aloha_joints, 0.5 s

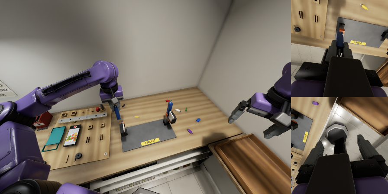R joints 157 63 47 115 80 120 -158, 407 -289 357, 0 0 -100, -34 -94 0, 94. L joints 95 64 102 116 -34 -130 129, 442 251 270, 0 1 -100, 48 -88 -1, 19. Torso joints 823. Base. Camera 131 19 684, 71 17 -69, 23 -97 0
[1.655, 1.110, 1.773, 2.019, -0.595, -2.273, 2.249, 0.21, 2.733, 1.104, 0.826, 2.010, 1.399, 2.095, -2.755, 1.00, 0.823, 0.000, 0.000, 0.000]

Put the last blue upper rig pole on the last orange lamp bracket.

[1.605, 1.083, 1.793, 2.045, -0.638, -2.242, 2.276, 0.00, 2.737, 1.108, 0.825, 2.010, 1.397, 2.099, -2.759, 1.00, 0.822, 0.000, 0.000, 0.000]
